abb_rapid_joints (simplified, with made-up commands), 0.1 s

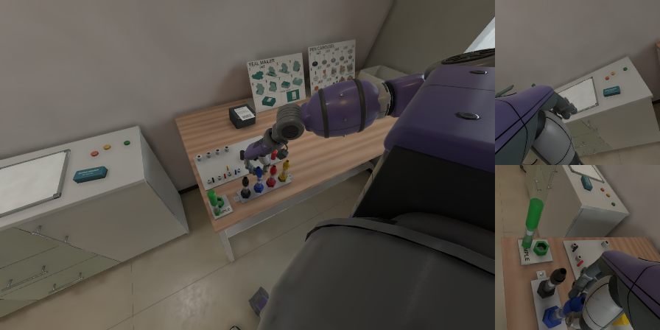R joints 96 93 -108 125 66 -42 15, 328 -335 118, -18 -8 -98, 89 41 -19, 16, tips 14 30 124, 24 61 125, 7 62 125, -11 43 55. L joints 95 60 -38 117 73 -106 44, 446 265 445, 0 0 -100, -100 0 0, 96, tips 15 12 123, 21 -106 124, 4 -106 125, -13 -107 122. Torso joints 497. Base. Head -45 50. Camera 103 -54 578, 45 -45 -77, -71 -71 0
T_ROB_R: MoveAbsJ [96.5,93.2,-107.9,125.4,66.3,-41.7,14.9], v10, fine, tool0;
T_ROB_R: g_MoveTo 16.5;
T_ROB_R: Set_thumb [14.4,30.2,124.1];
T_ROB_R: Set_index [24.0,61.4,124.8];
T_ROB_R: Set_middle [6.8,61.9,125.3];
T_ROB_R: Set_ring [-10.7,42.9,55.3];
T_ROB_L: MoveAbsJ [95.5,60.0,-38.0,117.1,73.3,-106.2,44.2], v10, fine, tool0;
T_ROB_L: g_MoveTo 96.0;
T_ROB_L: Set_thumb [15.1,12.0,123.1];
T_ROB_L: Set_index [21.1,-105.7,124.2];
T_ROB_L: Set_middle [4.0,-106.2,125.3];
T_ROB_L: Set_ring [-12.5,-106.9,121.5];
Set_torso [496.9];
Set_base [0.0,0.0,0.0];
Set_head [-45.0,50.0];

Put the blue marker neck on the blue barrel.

T_ROB_R: MoveAbsJ [96.2,93.1,-108.1,125.2,65.6,-41.2,14.8], v20, fine, tool0;
T_ROB_R: g_MoveTo 1.8;
T_ROB_R: Set_thumb [16.2,48.5,118.2];
T_ROB_R: Set_index [22.4,53.5,122.1];
T_ROB_R: Set_middle [6.1,51.8,121.2];
T_ROB_R: Set_ring [-10.2,42.6,55.7];
